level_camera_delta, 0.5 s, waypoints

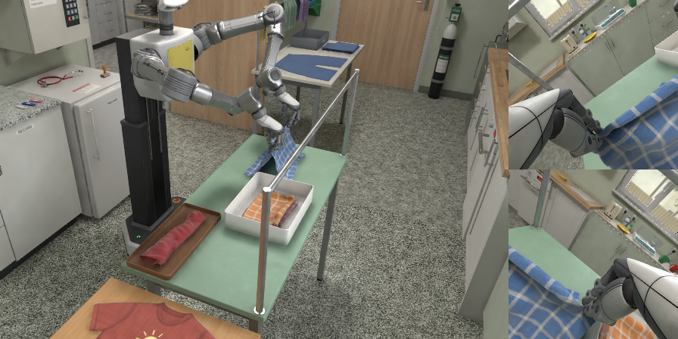R 114 862 1635, 0 100 0, 95 0 -32, 0, tips 17 40 135, 27 51 135, 6 55 136, -12 51 132. L 197 862 1865, 0 100 -1, -93 0 38, 0, tips 17 -40 135, 26 -52 135, 6 -54 135, -11 -51 132. Base. Camera 1847, 2 51 86, 100 -4 0

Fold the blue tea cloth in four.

R486448491500481500500t503530486i493485493m499490495r500500500 L450449500500484500500t503470487i494516492m499508496 B500500500
